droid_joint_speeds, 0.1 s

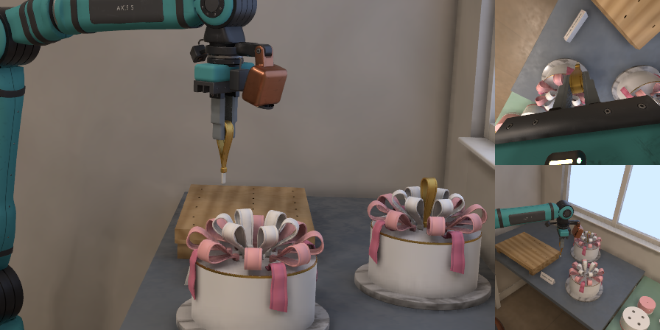R joints 50 4 82 0 94 8, 469 -490 286, 1 0 -100, 85 52 1, 18. Base. Camera 38 -1865 521, 32 93 -20, 95 -32 3

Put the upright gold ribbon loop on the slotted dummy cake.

[0.25, 0.42, -0.54, 0.04, 0.13, 0.58, 0.86, 0.000, 0.000, 0.00]
